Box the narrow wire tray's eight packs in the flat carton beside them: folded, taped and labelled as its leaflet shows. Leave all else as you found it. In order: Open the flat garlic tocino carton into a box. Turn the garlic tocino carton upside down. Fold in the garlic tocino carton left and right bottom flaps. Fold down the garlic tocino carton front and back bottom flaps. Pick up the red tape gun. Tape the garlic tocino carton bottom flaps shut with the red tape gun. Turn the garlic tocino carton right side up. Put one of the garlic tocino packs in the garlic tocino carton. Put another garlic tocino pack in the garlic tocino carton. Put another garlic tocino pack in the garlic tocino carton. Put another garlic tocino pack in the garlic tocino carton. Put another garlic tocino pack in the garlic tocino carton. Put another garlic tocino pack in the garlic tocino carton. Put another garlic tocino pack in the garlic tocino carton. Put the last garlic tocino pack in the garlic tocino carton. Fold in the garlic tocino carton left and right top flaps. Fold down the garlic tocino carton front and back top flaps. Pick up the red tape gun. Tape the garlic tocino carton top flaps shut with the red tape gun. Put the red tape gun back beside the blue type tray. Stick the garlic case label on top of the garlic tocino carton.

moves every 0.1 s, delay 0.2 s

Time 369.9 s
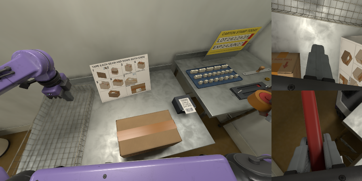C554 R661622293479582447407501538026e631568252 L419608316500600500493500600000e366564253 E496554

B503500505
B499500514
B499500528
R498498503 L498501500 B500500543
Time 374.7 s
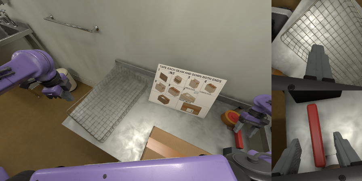C554 R661668292478582447408500539060e629585261 L419608316500600500493500600000e367564252 E496554

hold
hold
R500475500
R498451501501500501497
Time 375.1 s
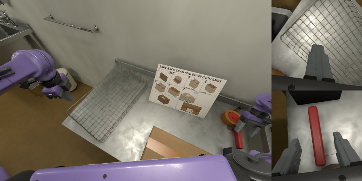C554 R661666292478582447408500539060e629584260 L419608316500600500493500600000e367564252 E496554

R491434505505503502500
R478438510510506506496
R462456519518511510500
R448475528525515514495e501465468
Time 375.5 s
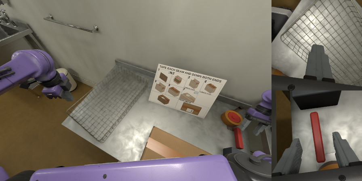C554 R661655292477583448408499539057e631577255 L419608316500600500493500600000e366564251 E496554

R440488534530518516500
R438491537532519517495
R438489537533520517500
R440486537533520518495
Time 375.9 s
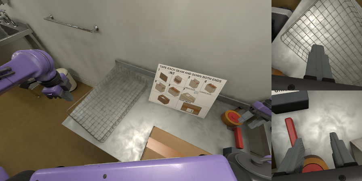C554 R646644300461588473416478549048e632566245 L419608316500600500493500600000e367564252 E496554

R442484537533521518500
R444482537532521518495
R445479536532522518500
R446477534531523518497
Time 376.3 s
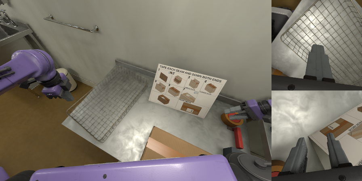C554 R626640312443581515434444551038e630559233 L419608316500600500493500600000e367564252 E496554

R448475533530524517500
R449474532529526517500
R449472530526528517500
R451473528523528517500
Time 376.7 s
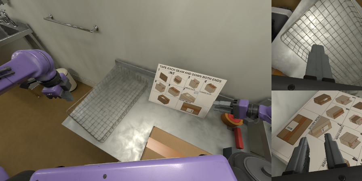C554 R608633323438557555459418540030e628561221 L419608316500600500493500600000e367564252 E496554

R464481519516520513500
R480490510
R493497503503504503500
hold
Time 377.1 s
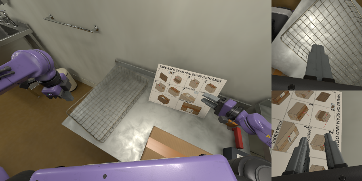C554 R593624333451528583485404523030e625574211 L419608316500600500493500600000e367564252 E496554

hold
hold
hold
hold
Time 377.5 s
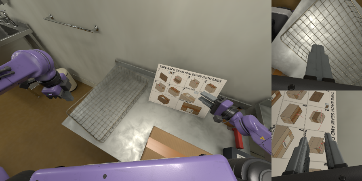C554 R591623333453524585489403521030e624577209 L419608316500600500493500600000e367564252 E496554

R500499500
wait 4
B497500493
B492500481
R501500498 B485500465
L502499498 B479501452
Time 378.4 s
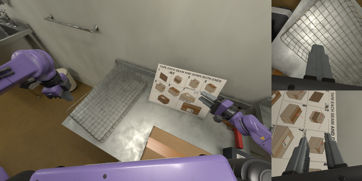C554 R591623333453524585489403521030e624577209 L419608316500600500493500600000e367564251 E496554

B474501440
R502499497 B470502431
B467502425
R500500499500501500500 L500500500 B465503421
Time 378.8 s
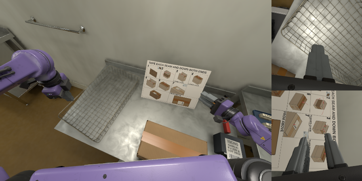C554 R591623333453524585489403521030e624577209 L420608316500600500493500600000e367564252 E496554

B464503420
B465503421
R500499499 B467502427
B471502434
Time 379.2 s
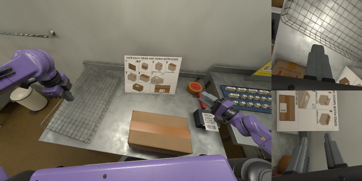C554 R591623333454524585489403521030e623577209 L420608316500600500493500600000e367564252 E496554

B474502442
R498500502 B479501452
L499500501 B485501467
R498500502 B492501482
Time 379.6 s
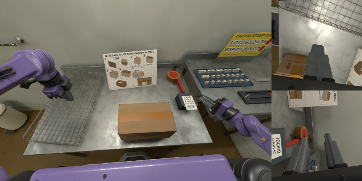C554 R591623333454524586489403521030e623577209 L420608316500600500493500600000e367564252 E496554

L498501501
hold
R498501502500499500500 L498501501
hold
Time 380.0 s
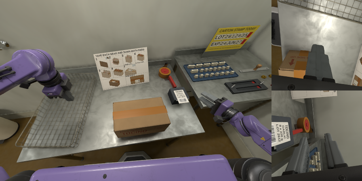C554 R591623333454524586489403521030e623577209 L420608316500600500493500600000e366564253 E496554

hold
hold
hold
R500500501
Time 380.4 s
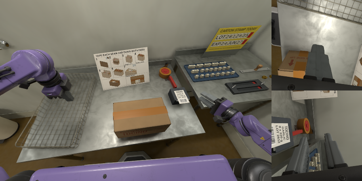C554 R591623333453524585489403521030e624577209 L419608316500600500493500600000e367564252 E496554

hold
hold
hold
R501524501 B500500500
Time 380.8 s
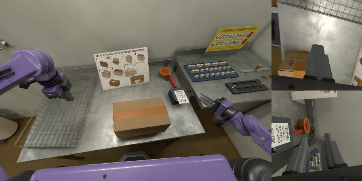C554 R591623333453524585489403521030e624577209 L419608316500600500493500600000e367564251 E496554

R502548502
R502568502
R502574503
R498575506
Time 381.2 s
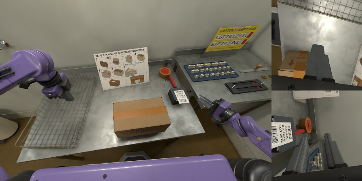C554 R591629333454524585489403521030e624581211 L419608316500600500493500600000e367564252 E496554

R494570510499501499500
R493550509
R495527506
hold
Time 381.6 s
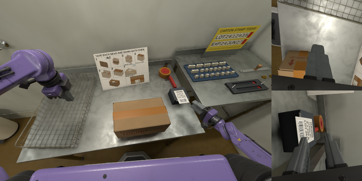C554 R591653335454523585489403520030e623597217 L419608316500600500493500600000e366564252 E496554

hold
hold
hold
R496507511
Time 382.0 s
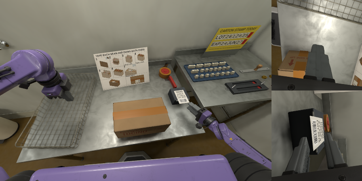C554 R590660337454524586489403521030e622602219 L419608316500600500493500600000e367564251 E496554

R492513521
R488515528
R488511527
R491505519
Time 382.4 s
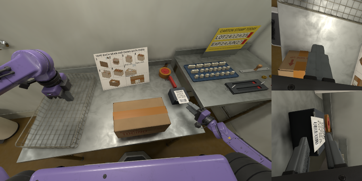C554 R589662340454524586489403521030e622604222 L419608316500600500493500600000e367564252 E496554

hold
hold
hold
hold
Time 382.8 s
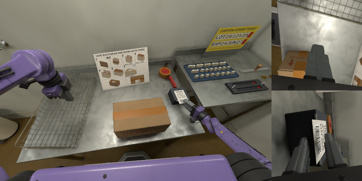C554 R586665346454524586489403521030e621608228 L419608316500600500493500600000e367564251 E496554

R500500500500500500470
hold
hold
hold
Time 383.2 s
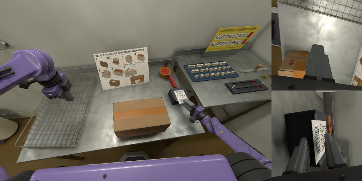C554 R586664347454524586488403522029e621608228 L419608316500600500493500600000e367564252 E496554

hold
hold
R500502499
R500498499
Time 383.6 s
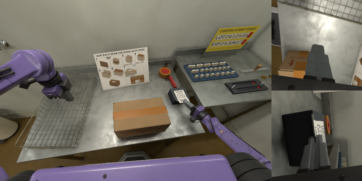C554 R586663347454523586491403520001e621609228 L419608316500600500493500600000e367564252 E496554

R500490498
R501480497
R502466495
R503455494
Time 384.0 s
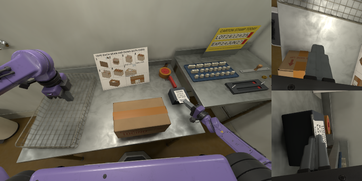C554 R586663346454523586490403521000e622608227 L419608316500600500493500600000e367564251 E496554

R503446493
R503442493
R502451494
R501469497
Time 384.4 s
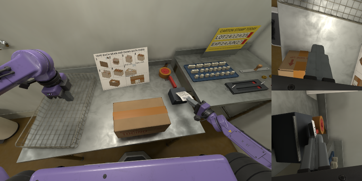C554 R587652345455525586489403522000e625598224 L419608316500600500493500600000e367564252 E496554

R501486499
hold
hold
R500500500
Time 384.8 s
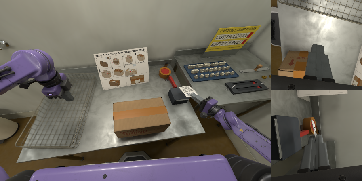C554 R587637343454525585488403522000e627589221 L419608316500600500493500600000e367564252 E496554

R496499499501498500500 L502501499500500500510
R477492495502489502500 L515504496500499498507
R456484490504478503500 L531508493500499496510
R438478486505470504500 L543511491499499494500
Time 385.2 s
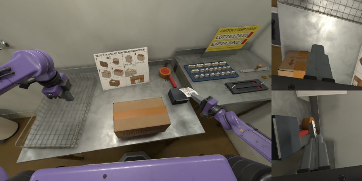C554 R587637343454524585488403521000e627589221 L419608316500600500493500600000e367564252 E496554

R432477483505467504500 L548512490499499493514
R430478480504465503500 L549512489499499493500
R430479477503465502500 L549512489500498493504
R431481473501464500500 L549512489500498493500
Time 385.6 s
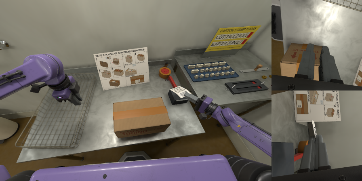C554 R570631340432518571487402513000e630585228 L431611313505600499492501600014e368563256 E496554

R434485471499465499500 L549512489499498492504e509501523
R438488469498465497500 L549512488499499492500
R442492467497466495500 L549511488500499492504
R445493465496466493500 L549511488500498492500
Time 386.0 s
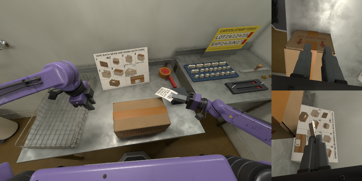C554 R548625331409516539485401506000e632580242 L447615310512599499490502599022e371561263 E496554

R449495464495466492500 L549511488501498492500
R452495464495466491500 L549511488501498491500
R455495464494467490500 L549511488503499491500e518504526
R457494464495467490500 L549510487504498490500e516507524
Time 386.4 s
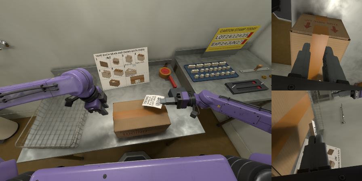C554 R529622320403524501477403502000e630575260 L463619306521598499488504599026e376561272 E496554

R461494466495469490500 L546509487504498490503
R473496476497477493500 L533506490503498492500
L518503494
R496499495 L507501498501500498500
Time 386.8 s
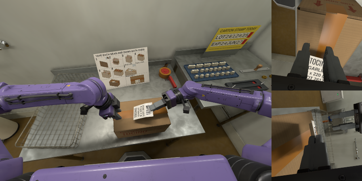C554 R515621308413533464466406497000e622568280 L479623302530595503487501599029e382562280 E496554

hold
hold
hold
hold
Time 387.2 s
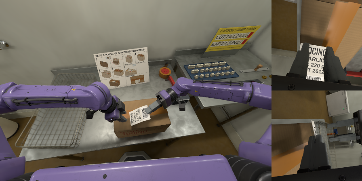C554 R511620305419535454463407495000e618565286 L484623300534594504486500599029e384562283 E496554

hold
hold
R500500500
hold
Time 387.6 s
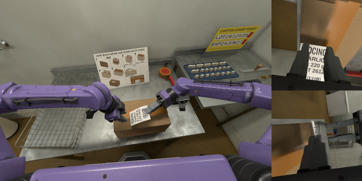C554 R511620305418535454463407495000e618565286 L484623300534594504486500599029e384563283 E496554

hold
hold
hold
L500500501
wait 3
R504513499500500496500 L509507501
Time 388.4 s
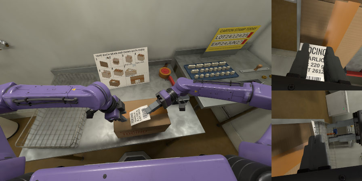C554 R511620305418535454463407495000e618565286 L484623301534594504486500599029e383563283 E496554

R508526499501500492500 L518513502
R512536500502500487500 L527519503
R513537501502500485500 L530520504
R512532501502500484500 L530520504e527509524
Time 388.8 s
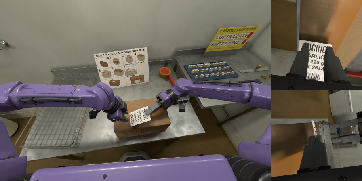C554 R513625305420539454458409494000e618565286 L487626301534594504486501599029e386563285 E496554

R509525501502500486500 L528520504e528511522
R506517501502500488500 L524523503e523514518
R504511501501500491500 L519525502e519515514
L513526501
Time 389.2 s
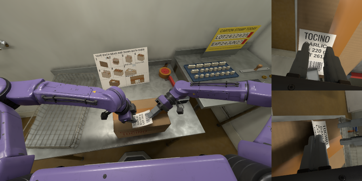C554 R516634305427552455445417493000e615563288 L496632302533594504486501599029e395565293 E496554

R502503500 L508522501
L504515501
R502500500500500500514
hold
